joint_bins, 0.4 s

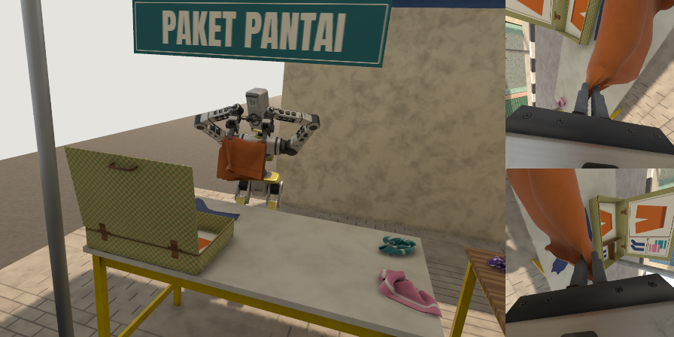R joints 125 30 -81 98 82 -95 -24, 493 -100 392, 70 0 -71, 71 0 70, 9. L joints 142 29 -103 97 95 -80 -23, 494 94 393, 70 0 -71, -71 0 -70, 7. Torso joints 325. Base. Camera 2432 396 808, -94 -17 -28, -20 98 6

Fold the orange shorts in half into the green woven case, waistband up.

128 127 128 127 128 128 128 12 128 128 128 129 128 128 128 14 128 128 128 101
